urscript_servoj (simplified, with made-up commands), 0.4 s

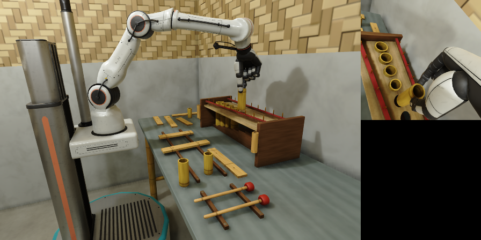R joints 24 29 71 15 78 -98, 716 -148 278, 1 0 -100, 76 65 1, 18, tips 21 39 176, 22 94 178, 9 64 89, -15 60 80, -31 60 72. Torso joints 418. Base. Camera 111 -1031 434, 28 91 -29, 95 -31 -4
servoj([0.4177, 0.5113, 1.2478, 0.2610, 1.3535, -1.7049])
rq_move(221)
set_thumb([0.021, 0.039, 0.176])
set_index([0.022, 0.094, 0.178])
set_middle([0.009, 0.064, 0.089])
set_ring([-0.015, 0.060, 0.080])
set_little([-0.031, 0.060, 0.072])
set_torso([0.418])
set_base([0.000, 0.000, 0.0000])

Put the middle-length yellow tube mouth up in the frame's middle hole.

servoj([0.4194, 0.5266, 1.2862, 0.2977, 1.3100, -1.7241])
rq_move(249)
set_thumb([0.024, 0.062, 0.170])
set_index([0.025, 0.072, 0.171])
set_little([-0.031, 0.059, 0.072])
